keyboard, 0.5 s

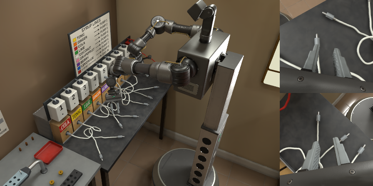R 62 1091 1620, 39 90 21, 47 0 -88, 29. L -151 1186 1288, 15 80 -58, -97 0 -25, 29. Camera 1295, 1 62 78, 100 -1 0

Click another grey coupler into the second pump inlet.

R> d27 r3 s33 e9 L> d10 f35 w1 q8
